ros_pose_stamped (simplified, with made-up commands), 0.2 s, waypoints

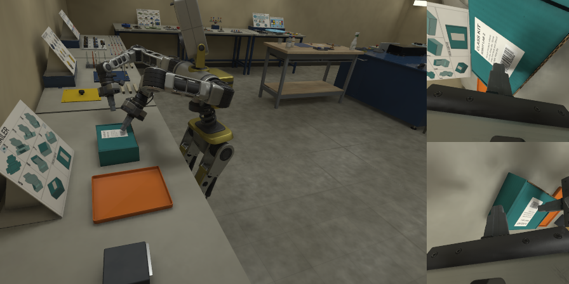R 408 -225 124, 0 50 -87, -50 75 43, 0. L 414 -37 102, 65 24 -72, -76 13 -64, 0. Base. Camera 708 1100 708, -51 -70 -50, -83 54 9
right_pose: {position: {x: 0.4082, y: -0.2255, z: 0.1242}, orientation: {x: -0.251, y: 0.933, z: 0.248, w: 0.069}}
right_gripper: {position: 0.0000}
left_pose: {position: {x: 0.4139, y: -0.0368, z: 0.1023}, orientation: {x: -0.641, y: 0.671, z: -0.150, w: 0.342}}
left_gripper: {position: 0.0000}
base: {forward: 0.0000, left: 0.0000, turn_left: 0.000}

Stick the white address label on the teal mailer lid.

right_pose: {position: {x: 0.4081, y: -0.2256, z: 0.1242}, orientation: {x: -0.251, y: 0.933, z: 0.248, w: 0.069}}
right_gripper: {position: 0.0002}
left_pose: {position: {x: 0.4150, y: -0.0359, z: 0.0893}, orientation: {x: -0.640, y: 0.671, z: -0.151, w: 0.342}}
base: {forward: -0.0002, left: 0.0000, turn_left: 0.000}
